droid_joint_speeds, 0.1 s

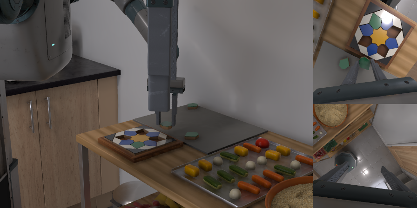R joints -2 120 8 125 118 -78 34, 403 -446 1332, 0 0 -100, 0 -100 0, 128. L joints 68 85 -113 120 61 -53 -54, 340 502 922, 1 0 -100, -99 16 -1, 45. Torso joints 916. Base. Camera 445 -994 1487, -9 94 -32, 100 10 1

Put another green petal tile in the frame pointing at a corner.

[-0.01, 0.00, 0.01, 0.00, 0.00, 0.00, 0.00, 0.00, -0.28, 0.17, -0.12, 0.36, -0.53, 0.08, -0.10, 0.68, 0.000, 0.000, 0.000, 0.00]
